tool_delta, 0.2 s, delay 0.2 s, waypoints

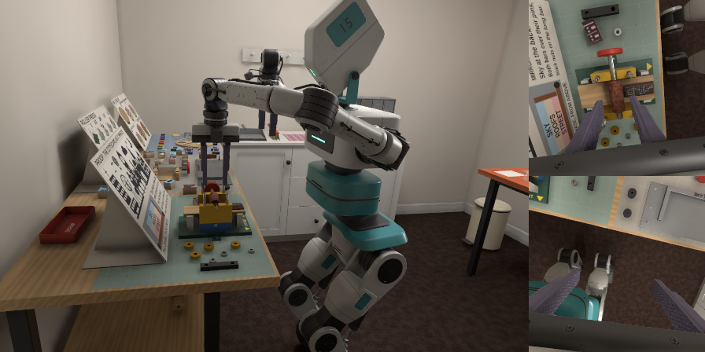R 22 245 1337, 0 100 0, -29 0 96, 128. L -127 336 971, 0 100 0, 98 0 22, 46. Base. Camera 1327, 2 31 95, 100 -5 0

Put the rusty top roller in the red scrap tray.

R500500501 L500500532500500499500
